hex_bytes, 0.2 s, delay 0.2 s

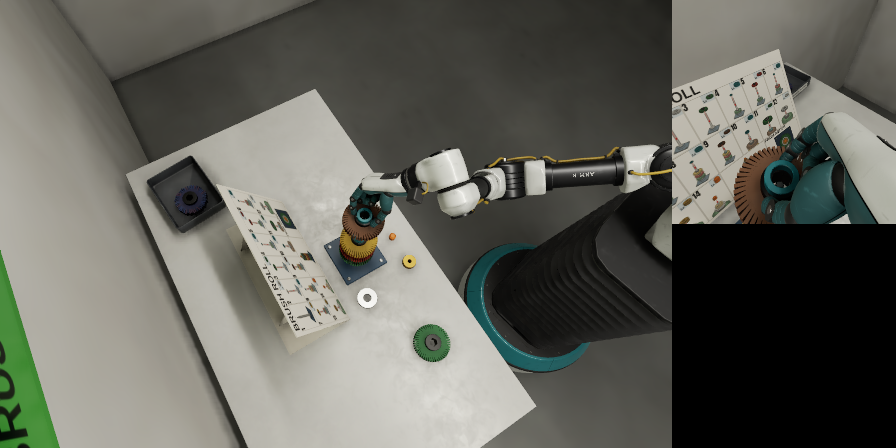R 85 844 353, -27 87 -41, -83 0 55, 23, tips 15 20 124, 15 72 125, 6 45 63, -10 43 56, -22 42 51. Base. Camera 1145, 2 93 37, 100 -2 0

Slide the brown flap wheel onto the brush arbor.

7B57F9880800800800E88800800800800800800800800800800800800800800800800800800
